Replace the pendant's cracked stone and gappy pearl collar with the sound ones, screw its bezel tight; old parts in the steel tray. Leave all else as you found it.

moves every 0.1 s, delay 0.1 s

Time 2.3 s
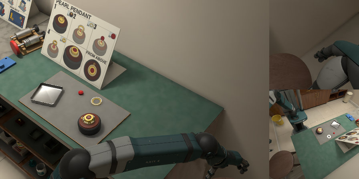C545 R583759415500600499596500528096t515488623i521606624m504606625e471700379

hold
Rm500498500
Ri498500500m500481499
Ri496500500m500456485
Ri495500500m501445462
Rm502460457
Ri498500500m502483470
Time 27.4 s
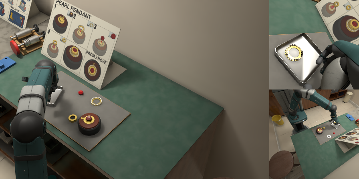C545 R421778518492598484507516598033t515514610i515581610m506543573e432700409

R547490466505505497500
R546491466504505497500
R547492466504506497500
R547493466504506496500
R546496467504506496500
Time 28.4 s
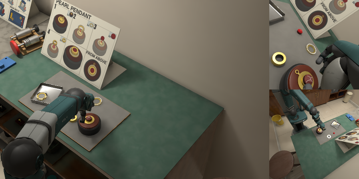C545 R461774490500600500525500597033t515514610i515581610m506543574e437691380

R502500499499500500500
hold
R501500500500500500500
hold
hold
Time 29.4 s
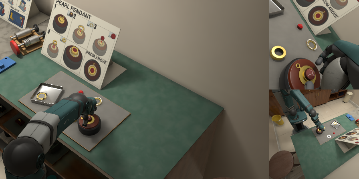C545 R462778489500600500525500597025t516518606i516574608m506543574e437691382

R500503500t500507499i500494498m500500498
R500503500t500501500i500498500m500501500
R500503500t501505499i501494499m500500498
Rt500498500i500499501m500500501
Rt501500500i499502501
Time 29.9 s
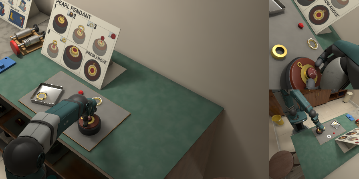C545 R462780489500600500525500597018t517523606i517568606m506544573e437692382

Ri499504501
hold
Rt500504500i500495500
Rt500505500i501495500
Ri501495500
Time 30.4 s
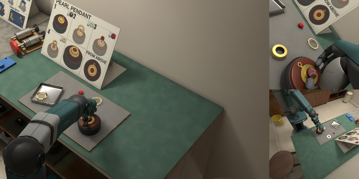C545 R462780489500600500525500597016t517525606i517568608m506544574e437692382

Ri500495500
Ri500495500
Rt500502500i500495500
Rt500503500i500495500
Rt500504500i500499500
Rt500500499i500498499
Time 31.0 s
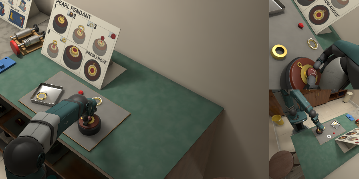C545 R462780489500600500525500597009t517529607i518563609m506544574e437692382

Rt501503498i501495497m500500498
Rt501505497i502493496m500500497
Rt501506497i502492496m500500497
Ri501492496m500500497
Rm500500497
Rm500500497
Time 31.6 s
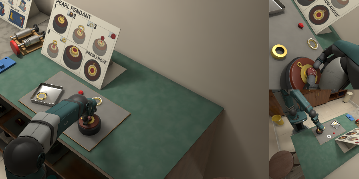C545 R462780489500600500525500597009t518529606i518563608m506544570e437692382

R501497500
R500494500m500500497
R498490502
R495488505500499500500m500500497
R487490514500496500500
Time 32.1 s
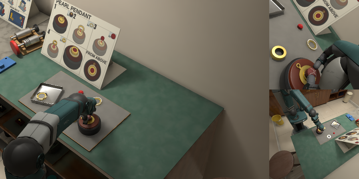C545 R461777490500600500525500597009t518529607i518563608m506544566e437691381

R477494522500494500500t499506497m500501498
R469498530500492500500
R464500534500491500500
R462503536500491500500
R461505536501491500500
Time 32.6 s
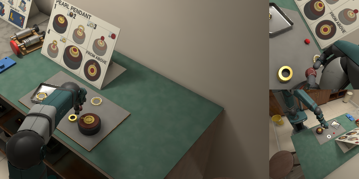C545 R448775503500600499513501599009t517530607i518563608m506545563e437694393

R460506537501492500500
R460507536501492501500
R460509536501493501500
R461510535501493500500
R464511533501494500500
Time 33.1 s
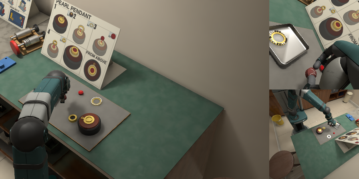C545 R428779521500600500499500600009t517530607i518563608m506545563e433701409

R467512530501495500500
R475512522501496500500
R485510514
R492506506
R497503502500500500500
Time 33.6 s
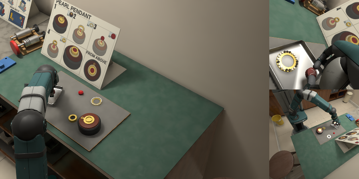C545 R416784532500600500491500600009t517530607i518563608m506545563e429707419

R499500500500500500500
hold
hold
hold
R500507500
R500514500
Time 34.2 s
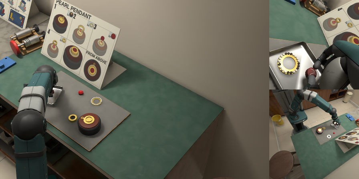C545 R415785532500600500491500600009t517530607i518563608m506545563e429708420

R501516500
R501512500
R500506500
R500502500
hold
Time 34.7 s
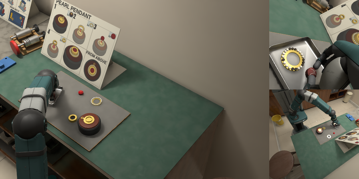C545 R415790533500600500491500600009t517530607i518563608m506545563e429709421

hold
Rt500503498i501496498
Rt499500500i500499500
Rt500497500i500502500
Rt499495500i499504500
Rt500494501i499508500m500499503
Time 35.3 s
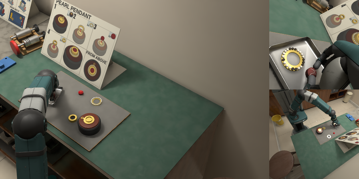C545 R415791533500600500491500600011t517528607i518564608m506545563e429709421

Rt500496500m500499506
Ri500503500m500499507
Rt500500499m500500506
Rm500500505
hold
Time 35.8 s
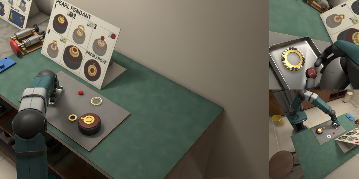C545 R416791533500600500491500600019t517523606i517570608m506543572e429709421

R500497500
R500493500
R503488500500501500500
R508485499500502501500
R519485497500505502500
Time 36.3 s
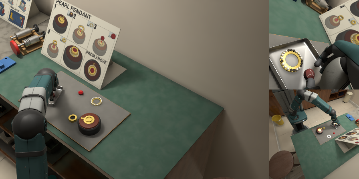C545 R416787533500600500492500600018t517524606i517570608m506543574e430708420

R534488494500509503500
R547491492500513504500
R554495491500515504500
R556498491500515504500
R557500491501516504500
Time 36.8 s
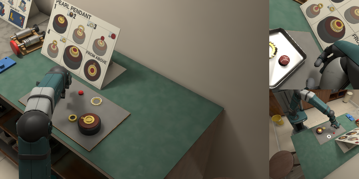C545 R436783530494600501512500599018t517524606i517570608m506543574e437704415

R556502491501516504500
R554504491501515504500
R545507493501512503500
R533508494501508502500
R520507496500505501500
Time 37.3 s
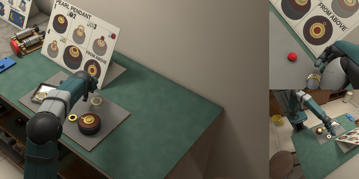C545 R461784526488599505536500593018t517524606i517570608m506543574e443704414

R509503498500502500500
hold
hold
hold
hold
